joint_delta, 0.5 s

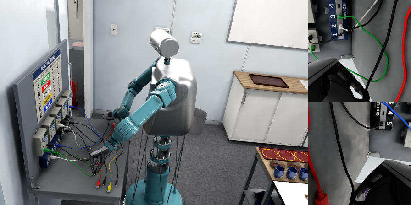R joints 42 17 -91 93 -9 -111 58, 395 -171 50, 2 -74 -67, 100 4 0, 3, tips 15 35 125, 16 61 126, 7 45 62. L joints 67 51 -122 109 4 -92 79, 385 399 60, -2 74 -67, -100 -2 0, 1, tips 14 -35 125, 17 -57 126, 7 -45 62. Torso joints 400. Base. Camera 157 1579 1138, -4 -89 -46, -99 -1 10

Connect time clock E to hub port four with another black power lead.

R578489480601513516384497t501509498i501491497m500500500 L612528503621514489378499t502485495i501516494m500500501
